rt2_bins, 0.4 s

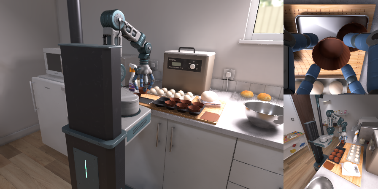R 406 76 955, 0 0 -100, 75 66 0, 66, tips 0 -42 157, 42 0 157, 0 43 158, -42 0 157. Base. Camera -632 -446 1281, 85 43 -31, 46 -89 2

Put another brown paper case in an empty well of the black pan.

0 145 56 127 128 128 128 156 128 128 128 128 128 128 128 128 128 128 128 128 128 128 128
